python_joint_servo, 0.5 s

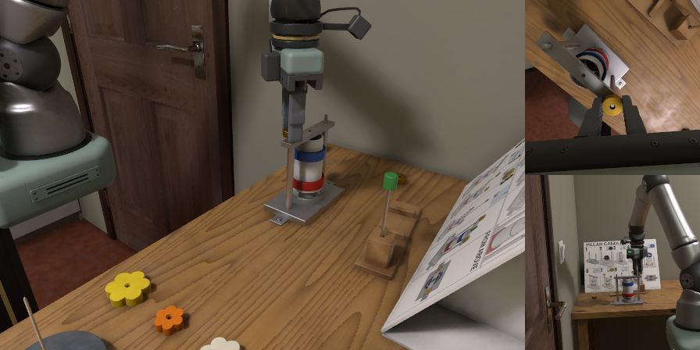R joints 50 25 -26 103 14 55 139, 206 -468 152, 0 0 -100, -66 -75 0, 25. Torso joints 514. Camera -245 -762 349, 70 55 -46, 61 -79 0
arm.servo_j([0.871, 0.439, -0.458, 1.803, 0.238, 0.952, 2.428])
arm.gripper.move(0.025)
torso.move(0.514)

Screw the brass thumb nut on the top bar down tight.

arm.servo_j([0.920, 0.429, -0.397, 1.801, 0.205, 0.949, 2.261])
arm.gripper.move(0.040)
